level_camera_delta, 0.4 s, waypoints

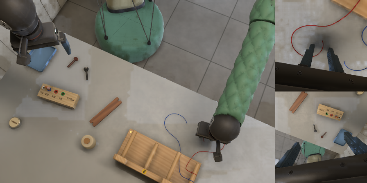R -275 664 342, 0 100 0, -98 0 -19, 110. L 253 949 133, 0 100 0, -96 0 29, 33. Camera 974, -1 95 32, 100 1 0

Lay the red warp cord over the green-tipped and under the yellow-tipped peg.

R500500500500500500500 L498518502499501500500
